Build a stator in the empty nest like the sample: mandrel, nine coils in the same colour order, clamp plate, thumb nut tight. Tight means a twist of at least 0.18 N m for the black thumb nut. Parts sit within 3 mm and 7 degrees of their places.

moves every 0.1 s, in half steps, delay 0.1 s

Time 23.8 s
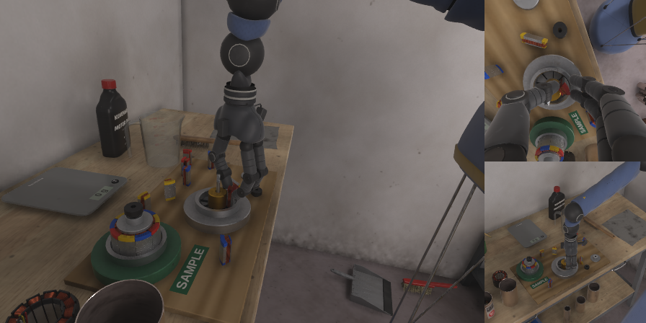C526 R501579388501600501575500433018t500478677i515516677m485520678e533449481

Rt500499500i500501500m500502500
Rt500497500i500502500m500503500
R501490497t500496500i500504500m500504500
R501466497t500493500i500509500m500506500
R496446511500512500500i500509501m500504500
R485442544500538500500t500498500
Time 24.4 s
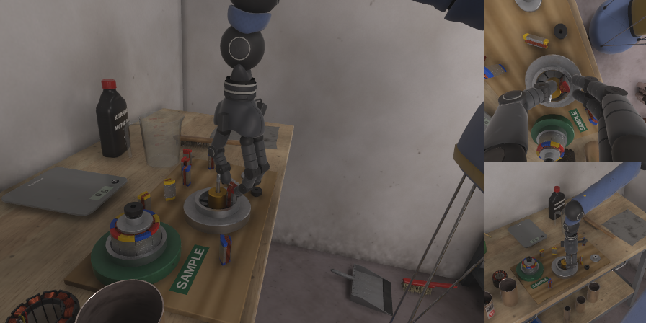C526 R501575388501600501574500433029t500473677i515521677m485526678e533447481

R475456577500562500500e538490566
R468478600500578500500i500502500e543504575
R463494607500588500500e543504571
R461498608500590500500e544490559
R461496608501590502500e543496557
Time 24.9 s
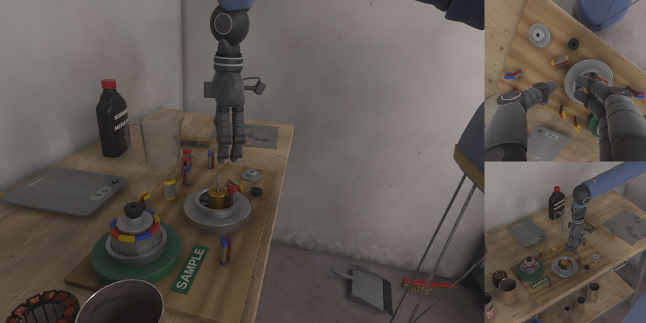C526 R493568412501600500518499402033t500472677i515527678m485527678e544444497

R463496607503590501500e541514563
R464502606502588499500e535530559
R467516598502580499500e527538551
R474532578503564501500e517542538
R484542542503538501500e505538520
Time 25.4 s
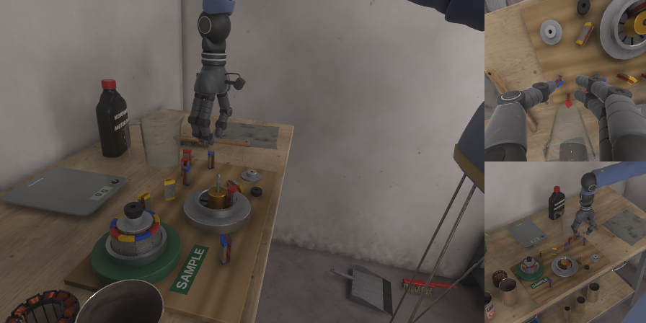C526 R483570440501600499444500417033t500472677i515527678m485527678e554448513

R495540513501516502500e496532506
R502520499
R503504497
hold
hold
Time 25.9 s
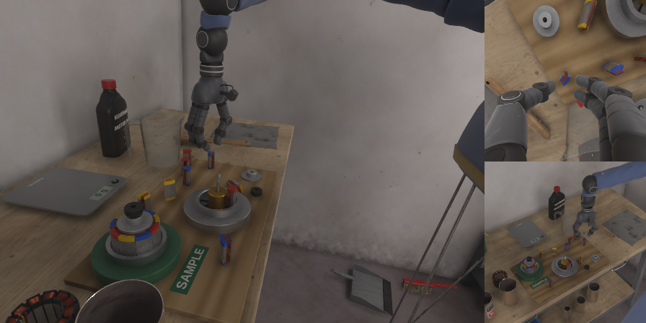C526 R481577444500600499434500425033t500472677i515527678m485527678e555453515

R499514498
R499528498502498499500
R499534498
R499528498
R502518499
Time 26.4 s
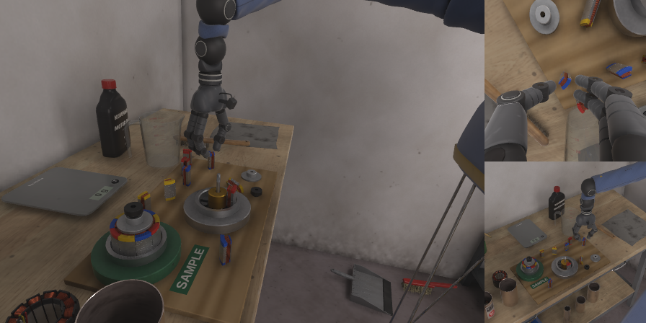C526 R481583444501600500435501424033t500472677i515527678m485527678e553457514

hold
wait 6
R501496497
hold
hold
R501498497
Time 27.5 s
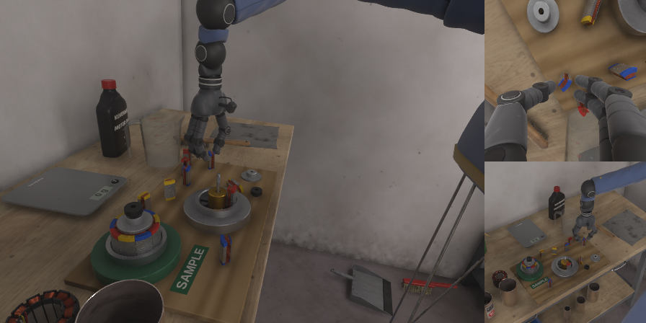C526 R481585444501600500435501424033t500472677i515527678m485527678e553458515

Rt500505500i500495500m500494500
hold
Rt500505500m500494500
Rt500504500i500495500m500496500
Rt500503499i500498500m500497499
Rt500506498i500496499m500496498
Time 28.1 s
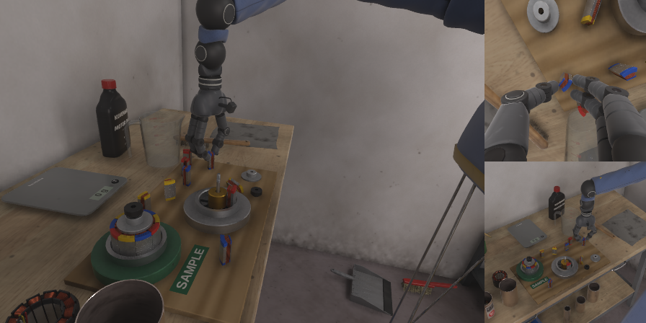C526 R481585444501600500435501424021t500477677i515522678m485520678e552458515

Rt500507497i500496498m500495498
Ri500494498
Rm500497499
Rt500505499i500493498
hold
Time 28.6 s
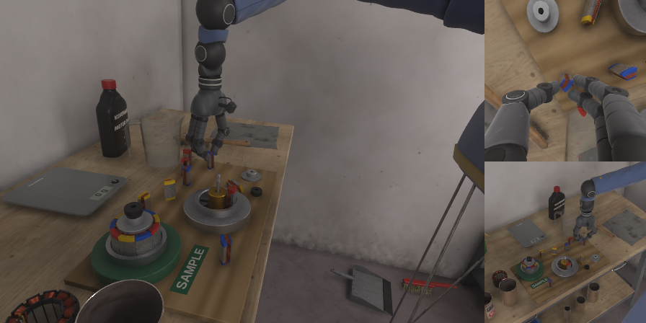C526 R481585444501600500435501424016t500480676i515522678m485515676e552458515

Rm500499500
Ri500492497
Rt500505498m500499500
R501484497
R501458497
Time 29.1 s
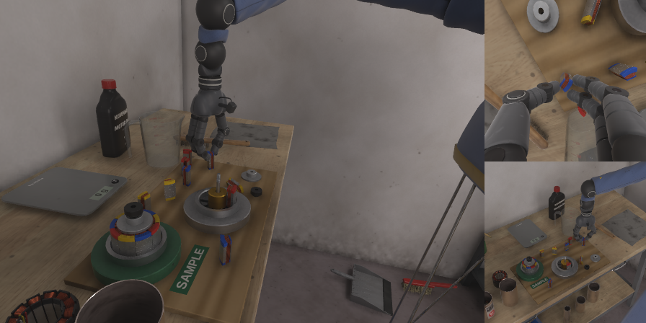C526 R481585444501600500435501424016t500480676i515522678m485514676e552458515

R503426497498500501500e515460504
R503400497e521444504
R505388487500490500500e518440496
R509394467500474500500e509442485
R514420439500452500500e492448468
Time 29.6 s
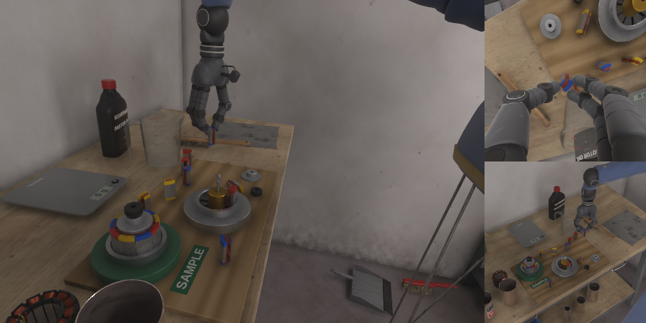C526 R481563443500600499439499421015t500480676i515522678m485514676e557447515

R521460410499426498500e474462452
R526490387499408498500e460476439
R528498382500400500500e457478434
R530496381500400500500e457480429
R532496385499402498500e459478424
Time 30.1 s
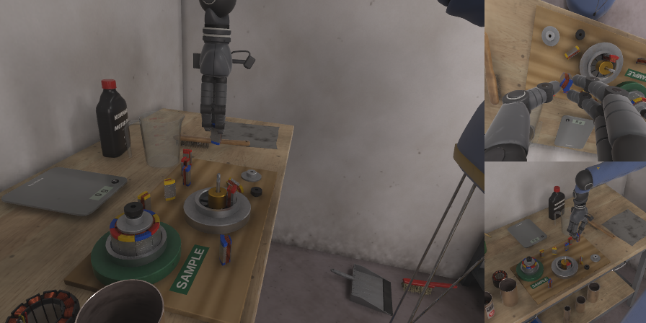C526 R487556417500600500510499400015t500480676i515522678m485514676e550436502

R531498383499402498500e459478420
R529496384498402501500e462476416
R527504389498406501500e465482417
R524520402499416498500e465494422
R518536428499440498500e469512441
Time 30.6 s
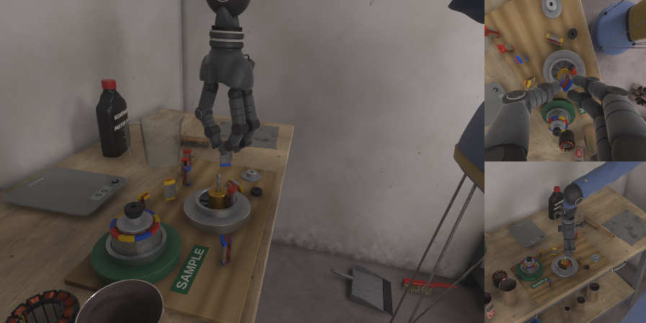C526 R494557388501600501583499444015t500480676i515522678m485514676e540428479

R510544465498470501500
R507538490498490501500
R503516501
R502500499
hold
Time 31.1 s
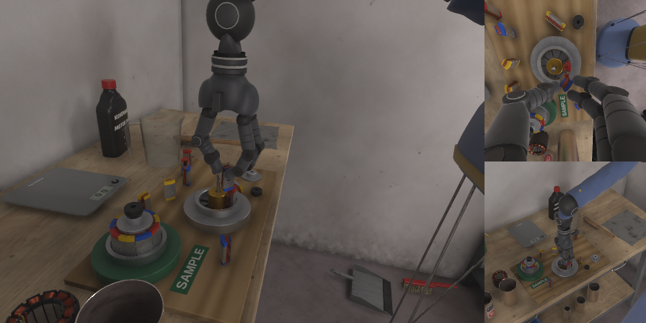C526 R496565381501600500593499463015t500480676i515522678m485514676e535432471

hold
hold
R500502496502502499500
R500506496504502500500
R500516496
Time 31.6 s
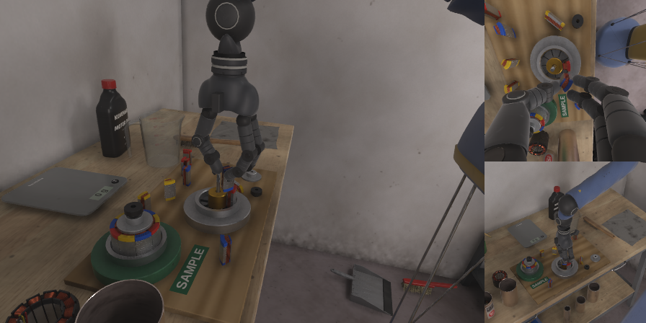C526 R496566381502600501593499462015t500480676i515522678m485514676e534432471

R500524496
R501528497
R502526499
R502522499
R502518499
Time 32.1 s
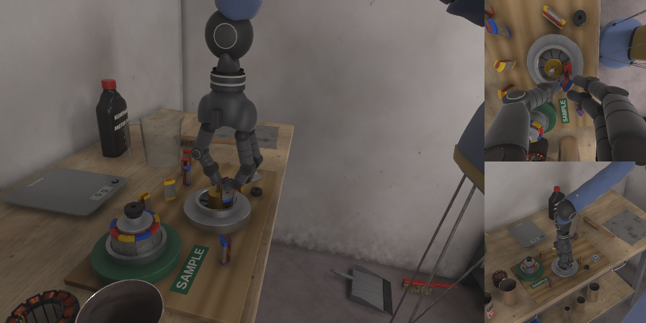C526 R496572381501600502593499462015t500480676i515522678m485514676e532436469

R500514500
R500514500e496510500
R502514499e496510500
R503512497t500505499i500491497m500499500e495510498
R503512497
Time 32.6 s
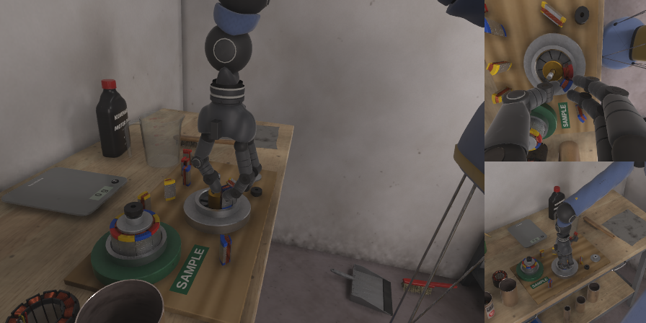C526 R496577381501600502593500462015t500480676i515522678m485514676e531439468

R501510497
hold
R501500497t500504498i500493498m500501500
Rt500503499m500501501
Rt500502499i500494498m500502501
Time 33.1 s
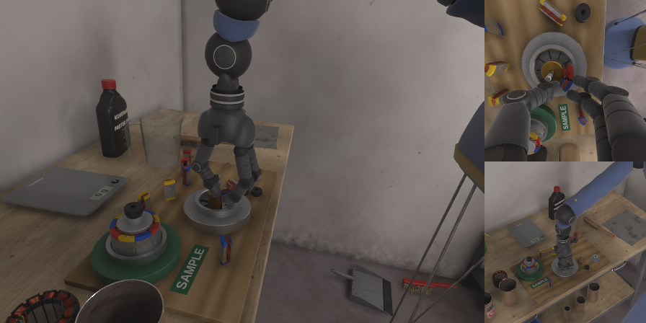C526 R496579381501600502593500462015t500480676i515522678m485513676e530441468

Ri500495499
R502500499t500501500i500498500m500500499
Rt500499500i500501500
Rt500498500i500502500m500501500
R501496497t500496500i500503499m500503500
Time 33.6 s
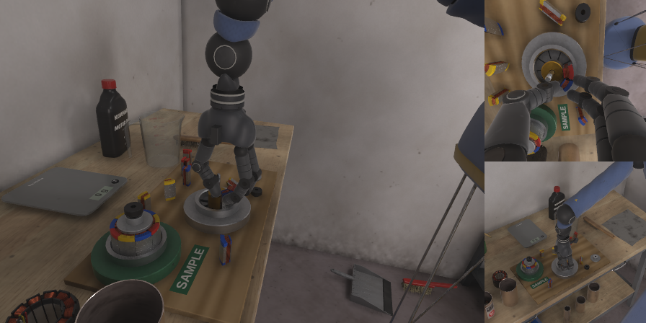C526 R496579381501600502593500462017t500480676i515524678m485514676e530441468

R501474497500502500500t500495500i500504499m500505500
R497452499500508500500t500493500i500504500m500509501
R480450500498538501500i500501500m500509501
R461462500498570501500m500507501e502506510
R449482503500592500500m500504501e494524505
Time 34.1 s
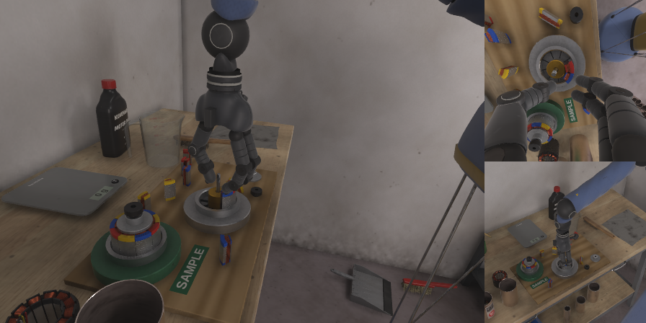C526 R493571382501600501584500445031t500472676i515527678m485523677e532438470

R444492501501600502500e488538503
R444500503501602502500m500502501e486546502
R444498503501602502500e487542499
R444496503501602502500e486538493
R444498503501602502500e486540493
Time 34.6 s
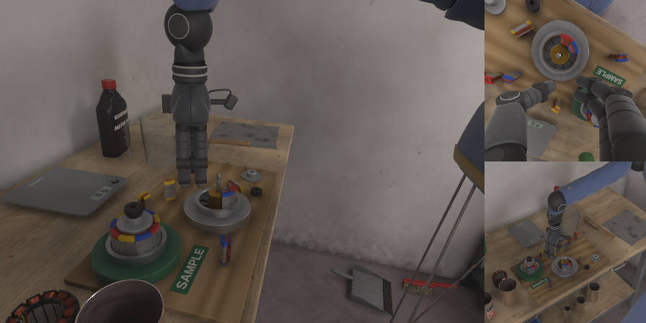C526 R478570383501600500507500400033t500471676i515527678m485527678e530446471

R444498501501602502500e485542491
R444500503501602502500e486532484
R446498502503600501500e489510474
R448498501503598501500e490504472
R446504502501596502500e491498469
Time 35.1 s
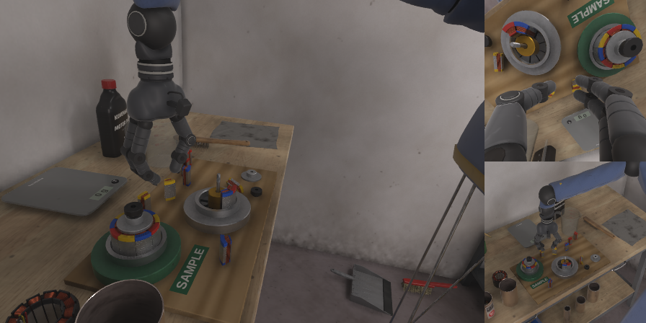C526 R462570385501600500424501435033t500471676i515527678m485527678e526453468

R451518502501592502500e490494463
R464528503501566502500e491502471
R482534499501536502500e491520484
R496526500501514502500
hold
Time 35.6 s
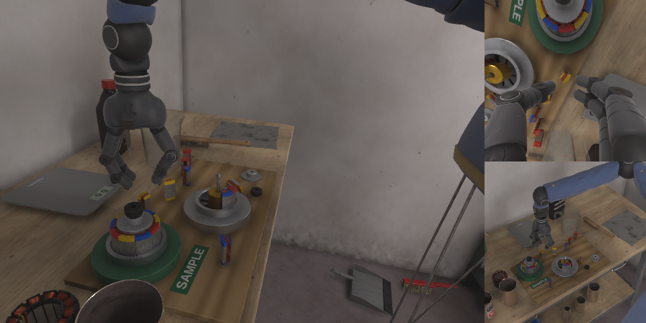C526 R453577385501600500401501489033t500471676i515527678m485527678e524453460

hold
R503496497
hold
hold
R500514496
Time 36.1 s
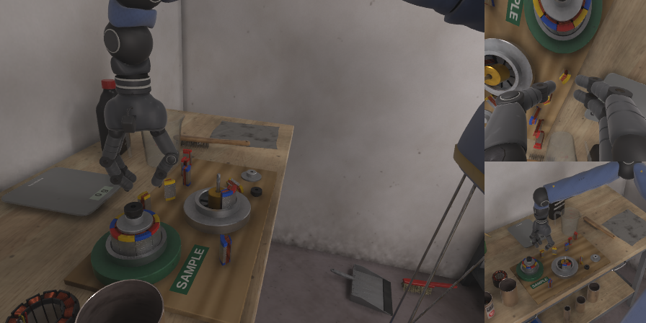C526 R453577385500600500401500489033t500471676i515527678m485527678e524454460

R501530493
R502536495
R502530495
R503516497498502501500
R503504497
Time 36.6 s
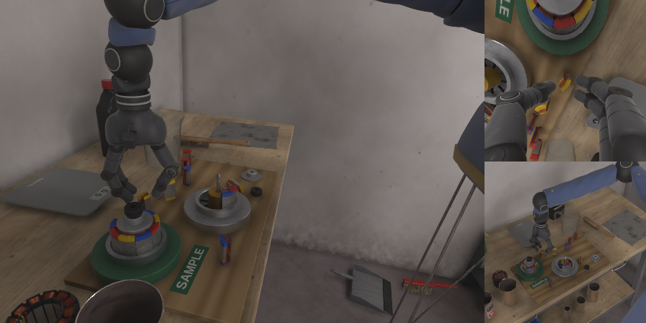C526 R453585385501600500401501489033t500471676i515527678m485527678e522459460

hold
hold
Rt500503500i500497500m500496500
Rt500504500i500496500m500495500
Rm500495500
Rt500504501i500496501m500495500
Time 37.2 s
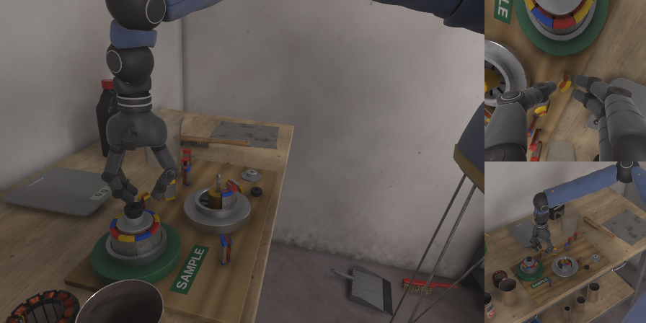C526 R453585385500600499401500490029t500474676i515525678m485524678e522460460

Rt500504501i500496501
Rt500504500i500496500
Rm500497499
Rt500505498i500496498m500496499
Rt500506497i500495497m500495498
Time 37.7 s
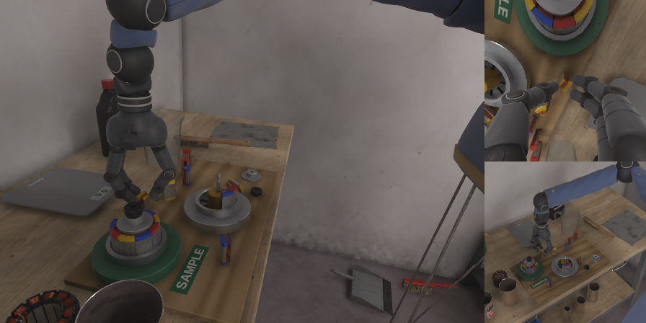C526 R453585385500600499401500490021t500477677i515521679m485519678e523460460

Ri500495498
Rt500507498i500492498m500496499
hold
Rt500505499
Ri500491497
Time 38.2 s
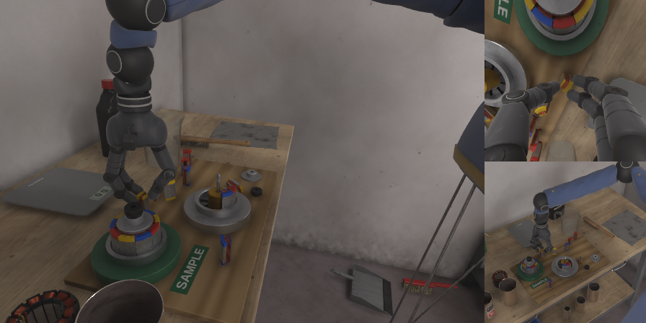C526 R453585385500600499401500490015t500480676i515522678m485513676e522460460

R501492497i500493498
R501470497t500503499m500501501
R505440498500496500500i500494498e508460499
R516412497501480502500t500502499i500495498m500502500
R531398495501460502500m500502500
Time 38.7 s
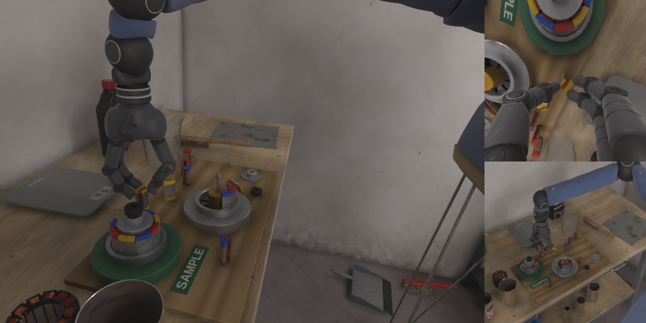C526 R453579385500600499401500489016t500479676i515522678m485514677e524456461

R549422491500430500500t500501500i500496499
R565458488499404498500t500503499i500494498m500500501e522440510
R572486490499392498500t500506498i500492498m500498500e520446506
R572494490499390498500e520452506
R574498489499390498500i500493498e519458503
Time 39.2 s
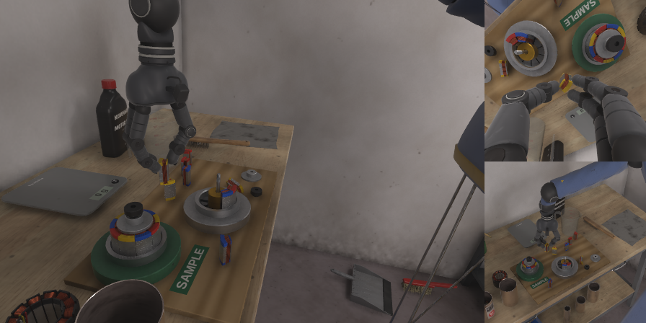C526 R466563383499600499430498429017t500479676i515521678m485515677e530437464

R574498489499390498500t500504499i500494498e517460499
R574498489500392500500t500503499i500495498m500501500e517456494
R569498489500396500500t500502499e516458491
R555502491499418498500i500496499m500502501e510472489
R538506492499442498500
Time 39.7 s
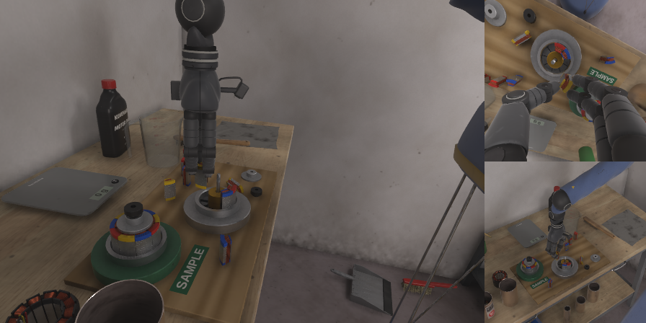C526 R485564381500600499522499402017t500479676i515521678m485514677e535424464

R518506496499470498500t500504499i500494499m500501500
Ri500494498m500499499
R502498499502500499500
Rt500503499i500495498
hold
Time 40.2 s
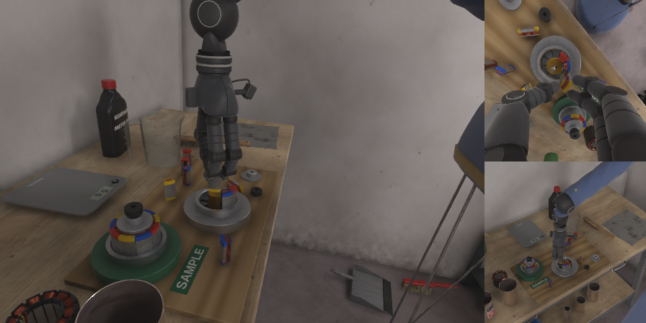C526 R490565380502600499547498412017t500479676i515521678m485514677e536422463

R503500497m500501500
R503504497
R503516497i500494498
R501524497t500504499m500499500
R502528499t500505499
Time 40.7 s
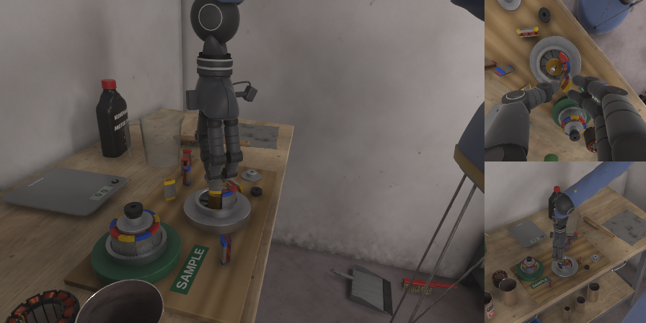C526 R490567380502600499547499412017t500479676i515521678m485515677e536423462

R504526498i500493498
R504522498i500494498
R504516498501500502500t500503499
R502514499t500502499i500495499m500501501e495510498
R502514499t500501499i500496499m500502501e494510496
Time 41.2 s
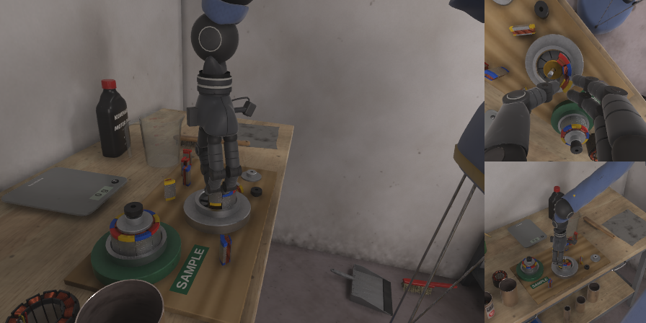C526 R490574380501600500547499412016t500479677i515521678m485514677e533428462

R502514499e495510498
R503514497i500497499
R503514497i500496499
R503510497t500503499
R501504497t500504499i500495498m500499500
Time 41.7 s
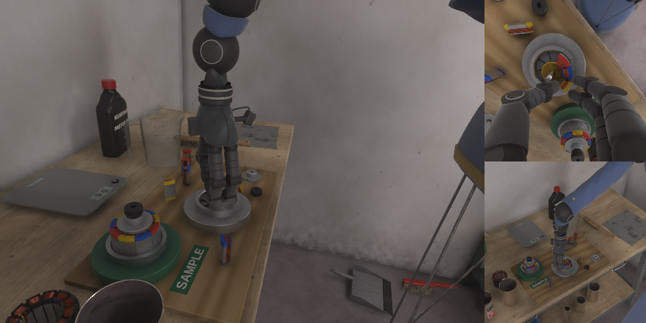C526 R490578380501600500547499412018t500478677i515521679m485516678e532430461

hold
hold
hold
hold
Rt500501500i500497499
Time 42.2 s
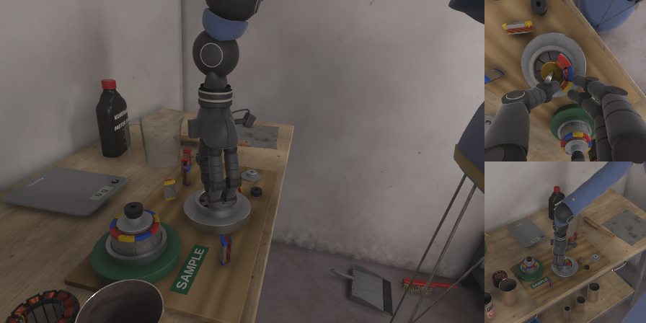C526 R490579380501600500547499412017t500479676i515521678m485515677e532431461

Rt500501500i500499500
Rt500498500i500501500m500502500
R502496499t500497500i500503500m500503500
R502472499t500495500i500504500m500505500
R499446503500506500500t500494500i500506500m500510500
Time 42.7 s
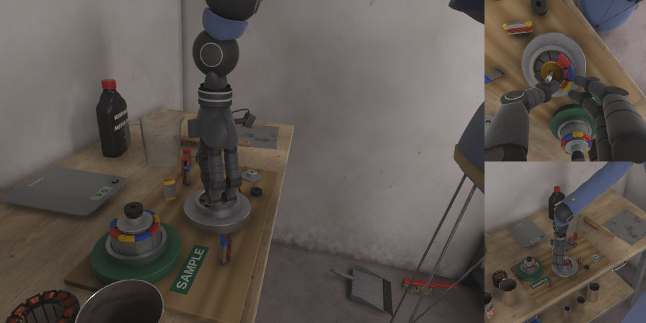C526 R490579381501600500547499412021t500476677i515523679m485517677e532431461

R488434527500530500500t500496500i500503500
R473440558500556500500m500507501e526484554
R458462587500580500500e524504568
R450486599502596499500e518528573
R448500604502602499500m500501500e514544575
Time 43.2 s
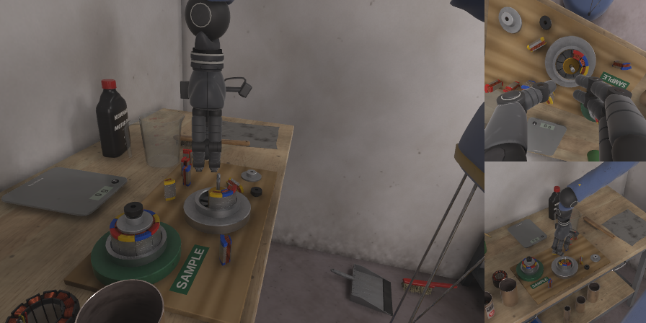C526 R484566395501600499503499400033t500472677i515527679m485526678e538425473

R448498604503604501500e516542570
R450496604503604501500e516540565
R451500601502600499500e515542557
R456520592502590499500e508548547
R465544577503576501500e499560538
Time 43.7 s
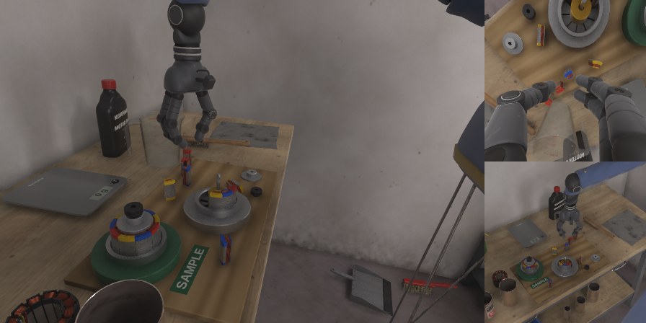C526 R470566423501600499421500439033t500472677i515527679m485527678e543436491

R477552546503546501500e492554521
R491550515501518502500e490542507
R501530497501504502500
hold
R503496497
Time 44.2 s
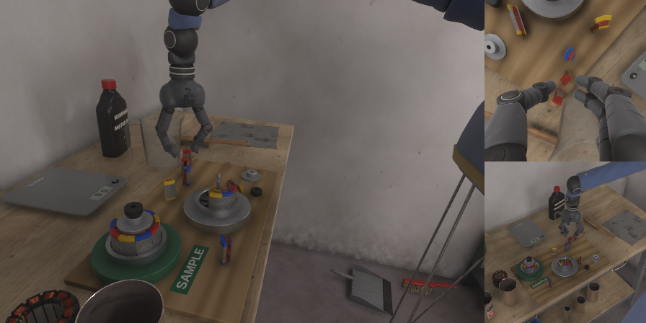C526 R465578432501600499407500464033t500472677i515527679m485527678e542447496

hold
hold
hold
R498512496
R498526496
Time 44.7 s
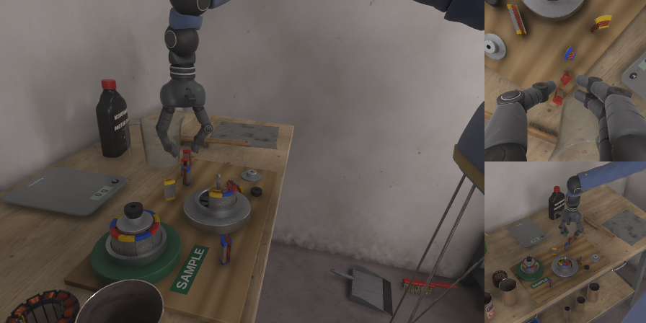C526 R465578432500600499407500464033t500472677i515527679m485527678e542446497

R500534496
R501528497500502500500
R501514497
R502502499
hold
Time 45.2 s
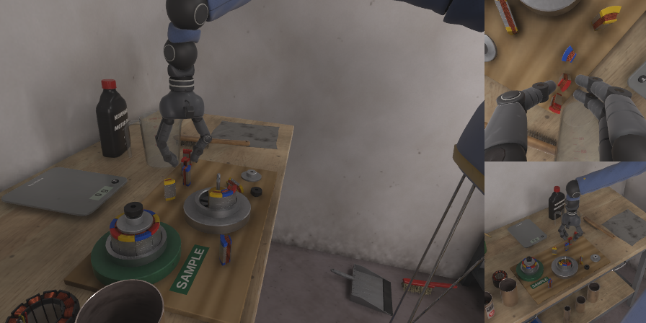C526 R465585432501600499406500465033t500472677i515527679m485527678e541451496

hold
R501498497t500504500i500494499m500496500
Rt500505500m500495500
Rt500505500i500494500m500495500
Rt500505500i500495500m500495500
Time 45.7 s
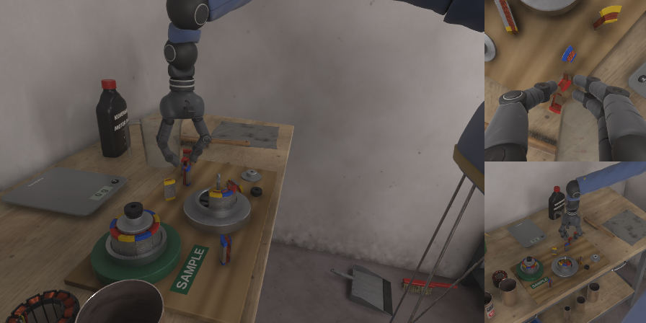C526 R465585432501600499406500465026t500475677i515523678m485524678e541452496

Rt500503499i500498499m500498499
Rt500505498i500496498m500497498
Rt500506497i500495498m500496498
Rt500505498
Rt500505499i500494499
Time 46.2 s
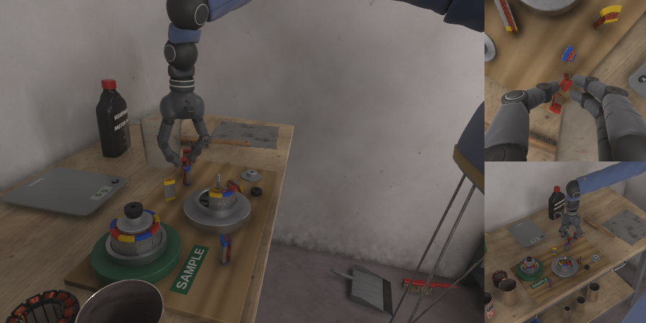C526 R465585432501600499406500465019t500479676i515521678m485518676e541452496

Ri500493498
Rm500499500
Rt500505498m500498500
R501494497t500506498i500492498
R501474497
